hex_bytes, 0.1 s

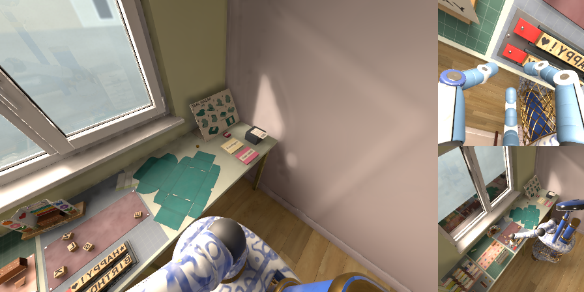R -528 647 -50, 0 100 -1, 74 0 67, 42, tips 0 -29 146, 25 14 147, -25 14 147. Base. Head -46 44. Camera 1536, 0 69 72, 100 0 0

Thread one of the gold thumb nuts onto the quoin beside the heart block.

84988775A8028017A2B40800800800800800800800800800800800800800800
